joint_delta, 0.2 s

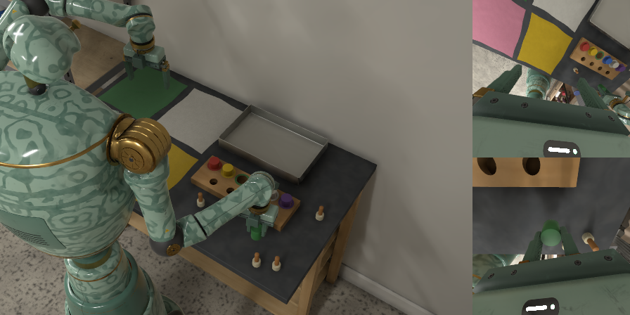R joints -9 4 41 108 144 129 96, 222 -460 71, 0 1 -100, 0 -100 -1, 35. L joints 109 4 -103 88 -100 95 -129, 410 -39 389, 0 0 -100, 0 -100 0, 110. Torso joints 493. Base. Camera -640 -722 1413, 62 24 -75, 36 -93 0

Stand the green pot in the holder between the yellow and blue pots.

R483541473544488585497486 B500500500
